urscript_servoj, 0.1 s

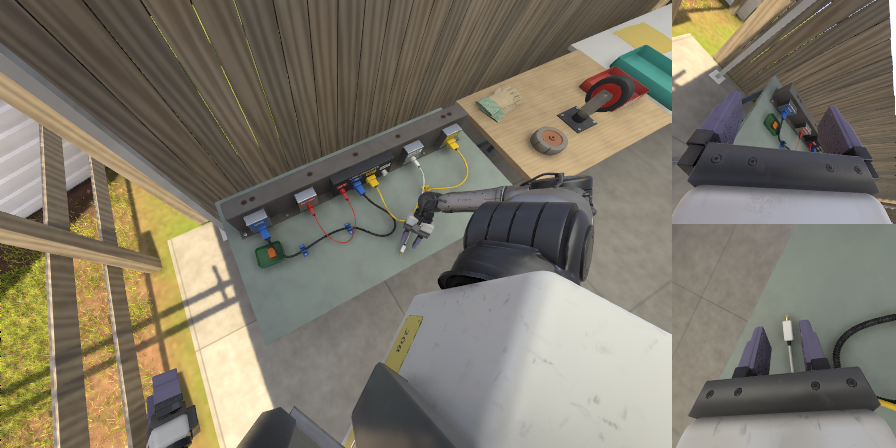R joints -45 51 -3 91 -78 59 -127, 89 -411 65, -6 69 -72, 100 9 0, 38. L joints -17 6 18 131 -123 53 4, 412 276 340, 88 -41 -24, -14 -70 70, 94. Torso joints 634. Base. Head -57 69. Camera 190 -47 898, 20 -30 -93, -84 -54 0
servoj([-0.7936, 0.8833, -0.0530, 1.5919, -1.3654, 1.0237, -2.2200]) # right
rq_move(153) # right
servoj([-0.2976, 0.0979, 0.3196, 2.2827, -2.1444, 0.9173, 0.0762]) # left
rq_move(0) # left
set_torso([0.634])
set_base([0.000, 0.000, 0.0000])
set_head([-0.9989, 1.1998])

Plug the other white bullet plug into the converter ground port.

servoj([-0.7880, 0.8792, -0.0564, 1.5849, -1.3664, 1.0242, -2.2226]) # right
set_base([0.000, 0.000, -0.0002])
set_head([-0.9965, 1.1998])
